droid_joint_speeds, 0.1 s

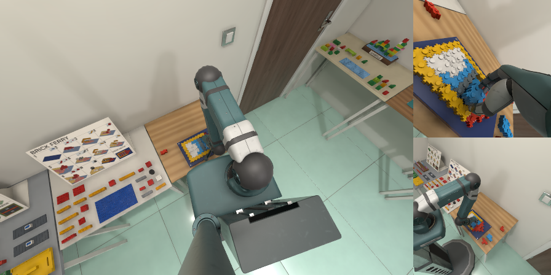R joints -7 77 134 -70 -15, 366 42 58, 7 -15 -99, 95 32 2, 38, tips 16 17 125, 21 71 126, 4 70 126. Torso joints 825. Base. Camera -2 157 994, 40 -11 -91, -27 -96 0

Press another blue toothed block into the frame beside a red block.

[0.00, 0.00, 0.00, 0.00, 0.00, 0.76, 0.000, 0.000, 0.000, 0.000, 0.000, 0.000, 0.000, 0.000, 0.000, 0.000, 0.000, 0.000, 0.00]
